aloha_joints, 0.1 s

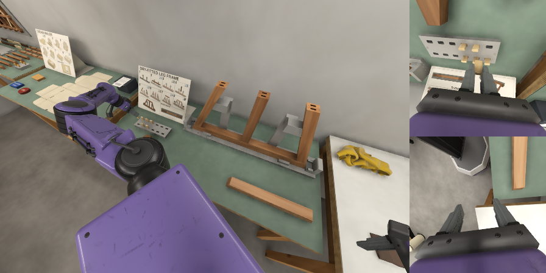R joints 121 63 60 118 79 110 -104, 389 -245 282, -26 5 -97, 86 47 -20, 68. L joints 87 115 61 51 -28 -71 -39, 131 823 126, 34 2 -94, -30 95 -9, 18. Torso joints 756. Base. Head 52 54. Camera 94 57 743, 36 46 -81, 79 -62 0
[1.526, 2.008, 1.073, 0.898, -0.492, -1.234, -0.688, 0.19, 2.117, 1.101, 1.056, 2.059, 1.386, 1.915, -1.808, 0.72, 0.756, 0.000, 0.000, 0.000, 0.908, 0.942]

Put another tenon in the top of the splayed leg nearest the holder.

[1.532, 1.846, 1.258, 0.664, -0.239, -1.898, -0.682, 0.00, 2.116, 1.101, 1.056, 2.057, 1.387, 1.915, -1.808, 0.72, 0.756, 0.000, 0.000, 0.000, 0.907, 0.942]
